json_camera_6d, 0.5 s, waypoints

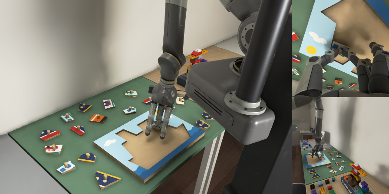R 55 95 1245, -15 84 53, -18 50 -85, 7, tips 0 -18 176, 30 96 176, 0 12 178, -30 96 176. Base. Camera 782, 9 -85 -52
{"arm": {"position": [0.055, 0.095, 1.245], "rotation": [0.972, 0.224, -0.071, -0.177, 0.500, -0.848], "gripper": 0.007, "thumb": [0.000, -0.018, 0.176], "index": [0.030, 0.096, 0.176], "middle": [0.000, 0.012, 0.178], "ring": [-0.030, 0.096, 0.176]}, "base": [0.000, 0.000, 0.000]}

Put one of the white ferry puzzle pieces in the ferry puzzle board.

{"arm": {"position": [0.053, 0.104, 1.252], "rotation": [0.974, 0.220, -0.064, -0.169, 0.501, -0.849], "gripper": 0.000, "thumb": [0.000, -0.008, 0.172], "index": [0.030, 0.095, 0.176], "middle": [0.000, -0.002, 0.172], "ring": [-0.030, 0.095, 0.176]}, "base": [0.000, 0.000, 0.000]}
